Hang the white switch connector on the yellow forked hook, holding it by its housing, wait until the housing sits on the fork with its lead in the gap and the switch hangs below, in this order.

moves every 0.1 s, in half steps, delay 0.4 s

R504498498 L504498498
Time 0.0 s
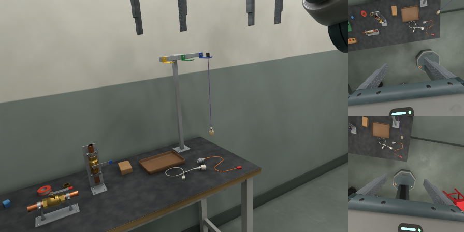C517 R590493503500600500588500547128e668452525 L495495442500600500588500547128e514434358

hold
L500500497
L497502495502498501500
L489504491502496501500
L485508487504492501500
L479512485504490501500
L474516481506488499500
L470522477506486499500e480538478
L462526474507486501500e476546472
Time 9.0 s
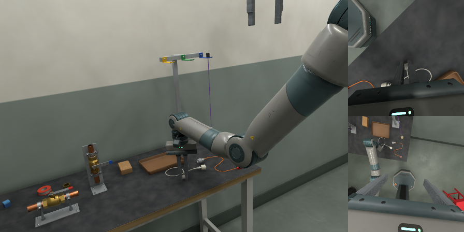C517 R590493503500600500588500547128e668452525 L502647495500600500400500506013e553584427

L504466501501504506500
L504444501498514514500
L510416503495526527500
L514390509492536538500
L523372514488544545500e501502493
L527362517487546547500e493498496
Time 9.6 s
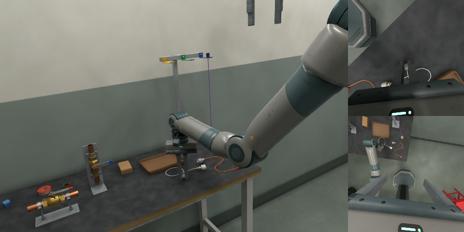C517 R590494503500600500588500547128e668452525 L502646495499600500400499506013e553584427

L532358521487548549500e484492500
L536356525487548549500e482488506
L539356528487550549500e507492519
L544356529487550549500e543500533
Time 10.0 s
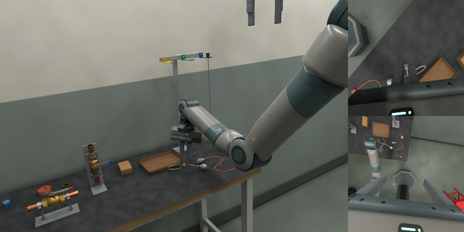C517 R590493503500600500588500547128e668452525 L503631497481598499404482523013e554586425

L545356530487548549500e563506540
L547354529488548552500e554504538
L544354529488548552500e542502530
L542356527488548552500e542502527
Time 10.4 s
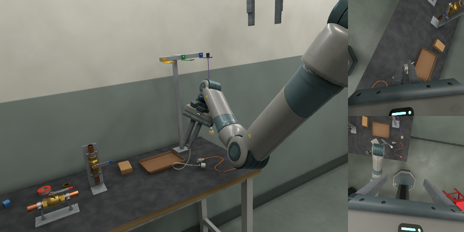C517 R590493503500600500588500547128e668452525 L508609500455589501422460549013e553585424

L538358526489548551500e548504524
L535358524489548551500e554508519
L526360522489548553500e554510514
L515360520489548553500e550510508
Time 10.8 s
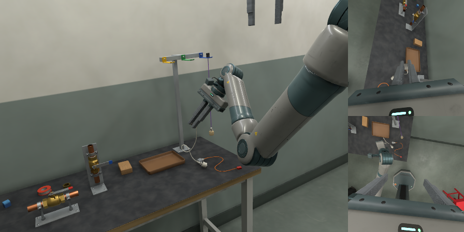C517 R591494503500600500588500547128e668452525 L515586505434575511451447569013e561586429

L496364517489548553500e518506500
L477364518489548553500
L463370516489548553500
L457374517489550553500
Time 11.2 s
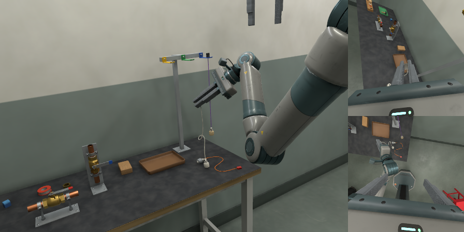C517 R590493503500600500588500547128e668452525 L521564510422556527487443581013e569587433

L456384515490550552500e371472449
L457392517489550551500e361466436
L459402515489550551500e357460422
L459416515489550551500e358454408
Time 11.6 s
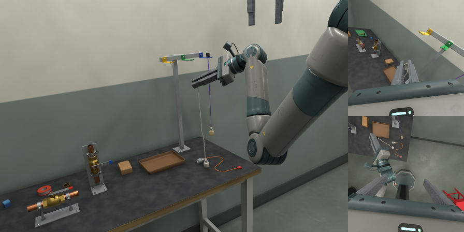C517 R591493503500600500588500547128e668452525 L519543513418535546525450583013e567587432

L462430515489550551500e361450389
L462446515490552549500e365442374
L466462513491546545500e383442378
L470478508493538536500
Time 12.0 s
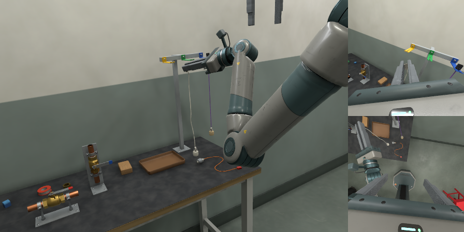C517 R590493503500600500588500547128e668452525 L511526516426517565558467574013e546582423

L479488506496526523500
hold
hold
hold
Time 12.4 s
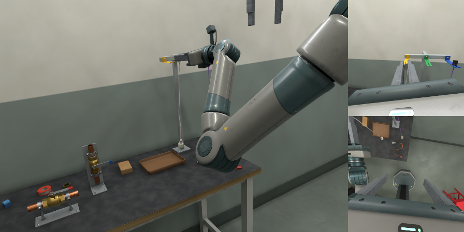C517 R590493503500600500588500547128e668452525 L505517519443503582582490557013e525574406

hold
hold
hold
L499498504
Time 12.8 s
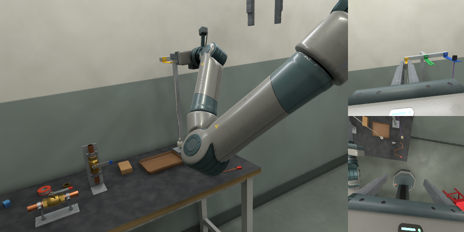C517 R590493503500600500588500547128e668452525 L502516519453500588588499547013e518569396

L498498512
L495498522
L491498526
L488500527
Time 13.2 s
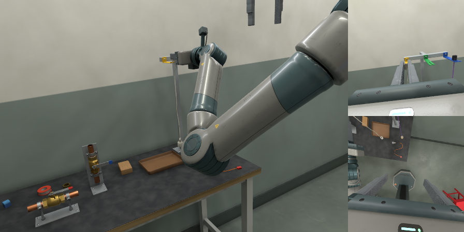C517 R590493503500600500588500547128e668452525 L502516519453500588588499547013e518569396

L489500525
L489502522
L490502521
L492504519
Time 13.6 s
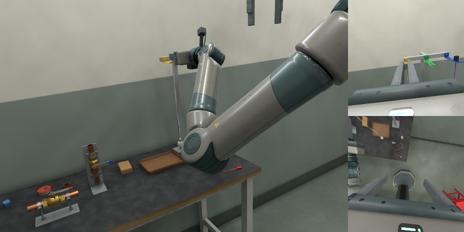C517 R590493503500600500588500547128e668452525 L501516522453500588588499547013e518569398

L494504516
L498504512
L499504507
hold
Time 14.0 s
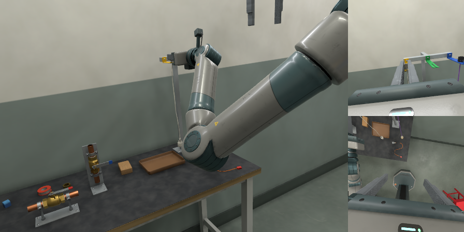C517 R590493503500600500588500547128e668452525 L498516526453500588588499547013e518569401

hold
hold
L503498500499500502500
hold
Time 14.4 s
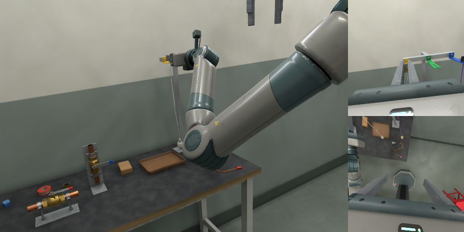C517 R590493503500600500588500547128e668452525 L497517529453500588588499547013e519569402

hold
hold
hold
hold
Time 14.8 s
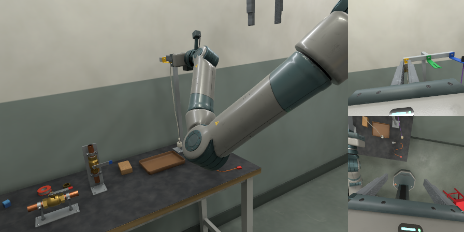C517 R590493503500600500588500547128e668452525 L497518529453499588588499547013e519569402

hold
hold
hold
hold
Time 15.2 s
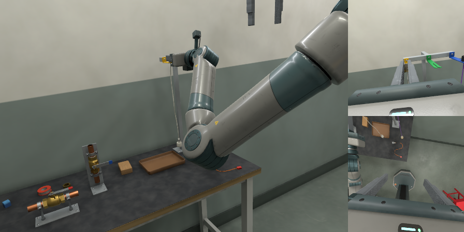C517 R590493503500600500588500547128e668452525 L497518529453500588588500547013e519569402

hold
hold
hold
hold
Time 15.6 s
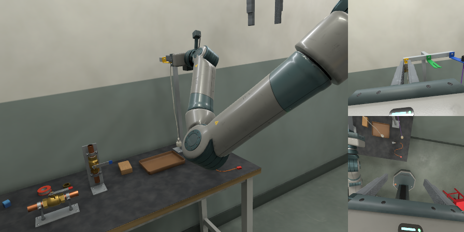C517 R590493503500600500588500547128e668452525 L497518529453500588588500547013e519569402

hold
hold
hold
hold
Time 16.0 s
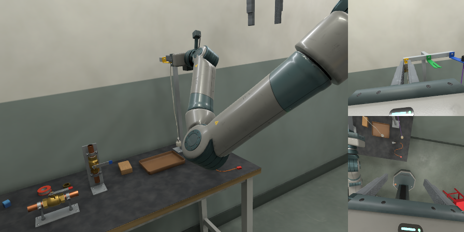C517 R590493503500600500588500547128e668452525 L497518529453500588588500547013e519569402

hold
hold
hold
hold
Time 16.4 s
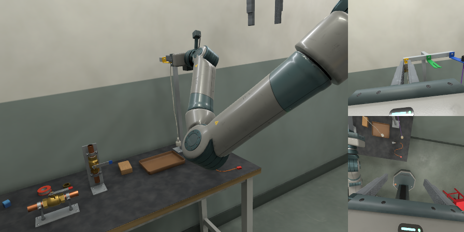C517 R590493503500600500588500547128e668452525 L497518529453500588588500547013e519569402

hold
hold
hold
hold
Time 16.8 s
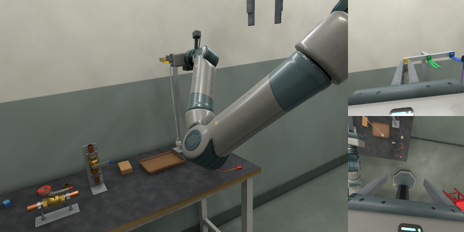C517 R590493503500600500588500547128e668452525 L497518529453500588588500547013e519569402

hold
L504498498500500500531
hold
L504498498
hold
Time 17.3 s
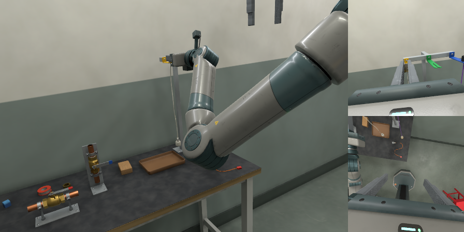C517 R590493503500600500588500547128e668452525 L497518529453500588588500547013e519569402

L504496498
L506492492
L511486483498500499500
L518474469491500495500
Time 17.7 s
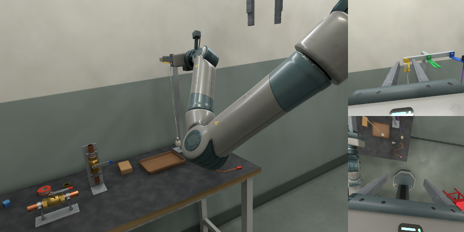C517 R590494503500600500588500547128e668452525 L497518529453500588588500547044e519569402

L526458457484500492500
L532436446476500488500
L535420443469500484500
L535414446466500482500
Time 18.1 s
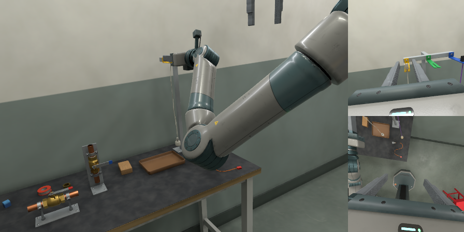C517 R590493503500600500588500547128e668452525 L498517528453500588588500547044e519569402

L531418450464500480500
L525436464469500484500
L519452474478500489500
L512472486487500494500
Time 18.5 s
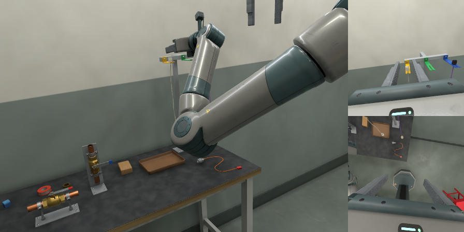C517 R590493503500600500588500547128e668452525 L502508520453514587588500547044e512560404

hold
hold
L504496498
hold
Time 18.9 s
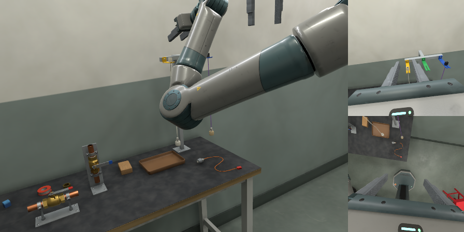C517 R590494503500600500588500547128e668452525 L505498514455532584588500547044e506544414

hold
hold
hold
hold
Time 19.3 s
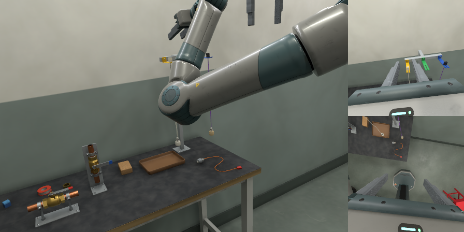C517 R590493503500600500588500547128e668452525 L505497514455534583588500547044e505541416

L504498498
hold
hold
hold
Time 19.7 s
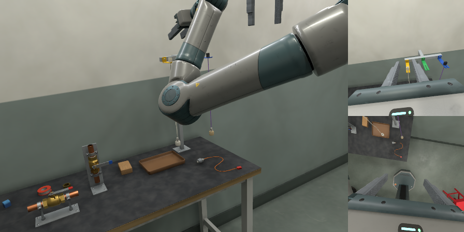C517 R590493503500600500588500547128e668452525 L505497514455533583588500547044e505541416

hold
hold
hold
hold
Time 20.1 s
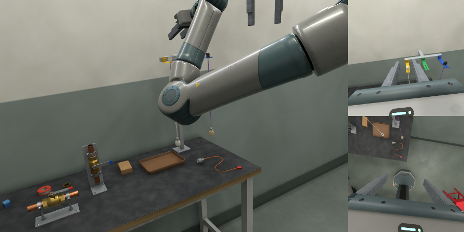C517 R590493503500600500588500547128e668452525 L505497514455533583588500547044e505541416

hold
hold
hold
hold
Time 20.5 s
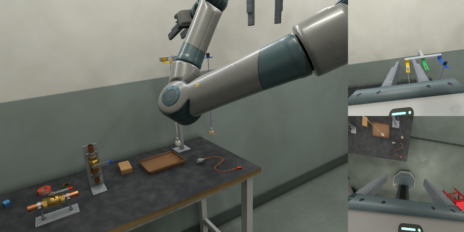C517 R590493503500600500588500547128e668452525 L505497514455533583588500547044e505541416

hold
hold
hold
hold
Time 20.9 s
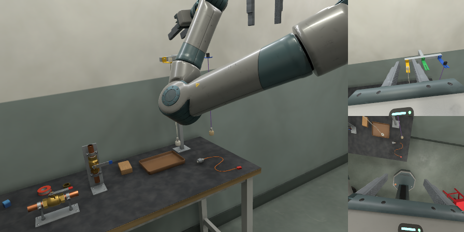C517 R590493503500600500588500547128e668452525 L505497514455533583588500547044e505541416

hold
hold
hold
hold
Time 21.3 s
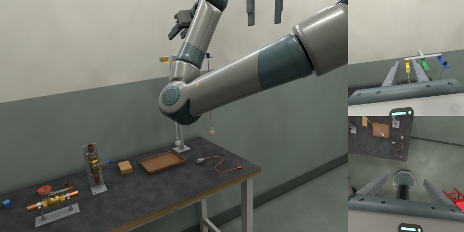C517 R590493503500600500588500547128e668452525 L505497514455533583588500547044e505541416

done
